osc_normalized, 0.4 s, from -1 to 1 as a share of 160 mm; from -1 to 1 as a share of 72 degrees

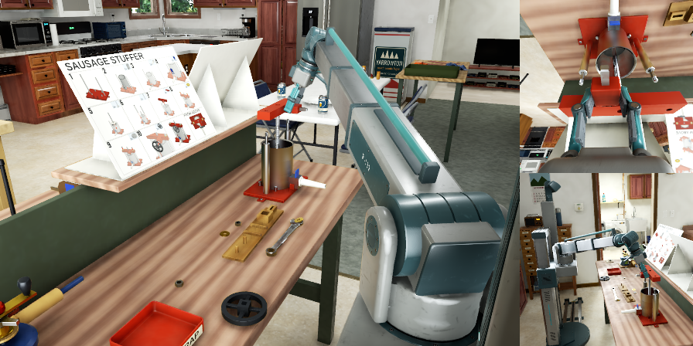R 551 -732 288, 37 -1 -93, 2 100 0, 40. Base. Camera 48 573 603, 40 -84 -37, -90 -43 0

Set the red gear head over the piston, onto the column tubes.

[-0.004, -0.002, -0.063, 0.004, -0.007, 0.005, 0.38, 0.000, 0.000, 0.000]
